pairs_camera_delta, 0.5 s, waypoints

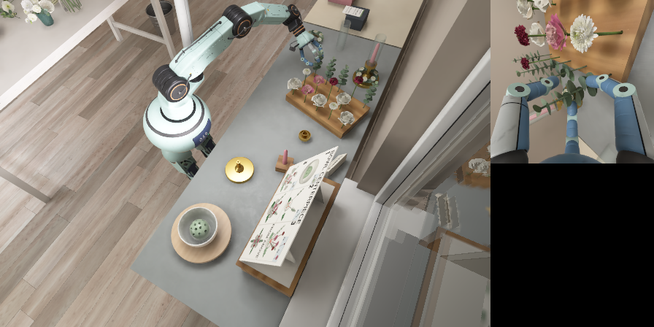R 360 -522 1513, 58 79 22, 4 -30 95, 49, tips 0 -32 147, 28 16 147, -28 16 147. Base. Camera 1236, -7 -50 -87

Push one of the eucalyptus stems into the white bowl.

position x=+0 y=+0 z=+0 grip=-30 thumb thumb_x=+0 thumb_y=+12 thumb_z=-2 index index_x=-13 index_y=-8 index_z=-4 middle middle_x=+13 middle_y=-7 middle_z=-3
